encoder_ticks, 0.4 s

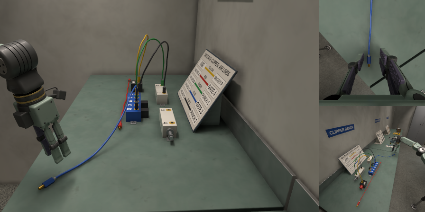R joints 66 113 -107 34 -53 94 -87, 718 -487 91, 18 9 -98, 81 -58 9, 40. Torso joints 565. Base. Camera 934 -1074 452, 8 92 -38, 100 -8 2
2793,3332,826,2431,1445,3116,1063,40,565,0,0,2048

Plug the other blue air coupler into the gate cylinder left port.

2704,3327,710,2368,1363,3160,1039,40,568,0,0,2048
